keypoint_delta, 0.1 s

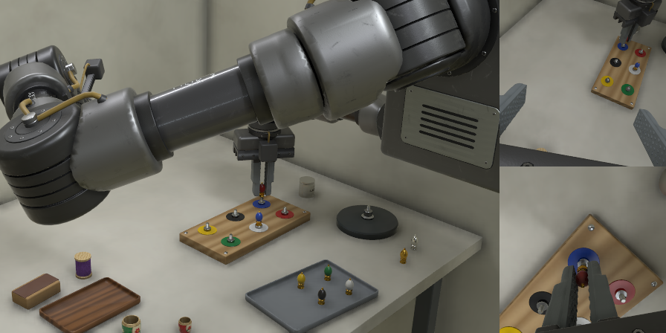R 46 718 1470, 0 100 0, 98 0 22, 12. L -190 528 1213, 28 61 74, 90 11 -43, 110. Base. Camera 771, 1 42 91, 100 -3 0

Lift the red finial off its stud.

R500501500517500493485500505 L500500500 B500500500
